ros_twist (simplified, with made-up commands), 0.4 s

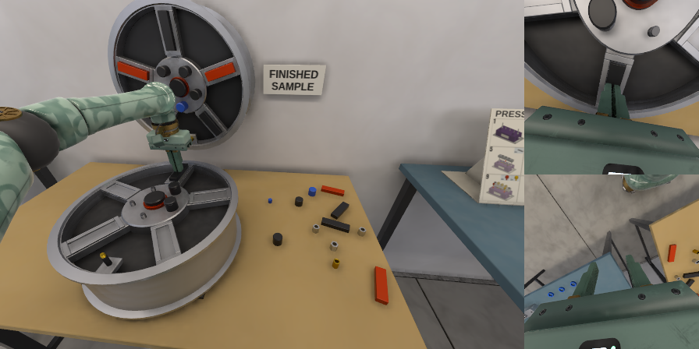R 390 -422 282, 1 0 -100, 0 100 0, 50. L 601 484 184, 1 0 -100, -28 96 0, 4. Base. Head 21 34. Camera 193 31 527, 77 30 -56, 37 -93 0

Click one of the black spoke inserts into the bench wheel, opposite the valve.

right_twist: {linear: {x: 0.000, y: 0.000, z: 0.000}, angular: {x: 0.00, y: 0.00, z: 0.00}}
right_gripper: {position: 0.050}
left_twist: {linear: {x: -0.001, y: 0.000, z: -0.017}, angular: {x: 0.00, y: 0.00, z: 0.00}}
left_gripper: {position: 0.007}
cmd_vel: {linear: {x: 0.000, y: 0.000}, angular: {z: 0.000}}
head: {pan: 0.00, tilt: 0.00}
